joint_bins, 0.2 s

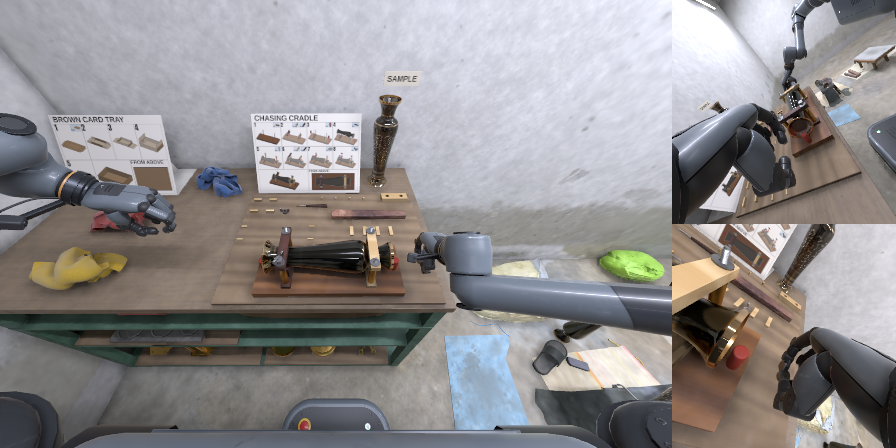R joints 48 89 -82 138 21 -59 96, 477 -236 77, 1 0 -100, 99 -14 1, 5, tips 17 30 107, 25 59 109, 6 45 64, -13 42 57. L joints 66 107 -74 97 159 -74 -88, 457 383 225, 3 -25 -97, -16 95 -26, 8, tips 18 -29 107, 25 -64 109, 6 -44 75, -13 -40 67. Torso joints 627. Base. Head 0 47. Camera 130 0 601, 68 0 -73, 0 -100 0

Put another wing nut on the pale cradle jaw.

135 130 133 131 142 125 122 0 128 128 128 128 128 128 128 128 128 128 128 128 128 128 128 128 128 128 128 21 128 128 128 128 128 128 128 128 128 128 128 128 128 128 128 128 128 128
